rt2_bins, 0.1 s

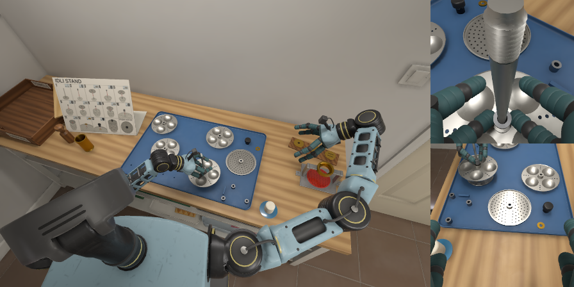R 472 -470 256, 13 75 -65, 98 -17 0, 112, tips 19 -66 131, 19 66 131, -19 66 131, -19 -66 131. L 451 -101 95, 30 -69 -66, -92 -40 0, 30, tips 19 23 131, 19 -23 131, -19 -13 129, -19 14 130. Base. Camera -13 -201 892, 60 6 -80, 6 -100 -4

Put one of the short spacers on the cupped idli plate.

0 128 128 128 128 128 128 0 128 128 128 128 128 128 128 128 128 128 128 128 128 128 128 128 128 128 187 128 128 128 128 128 128 128 128 128 128 128 128 128 128 128
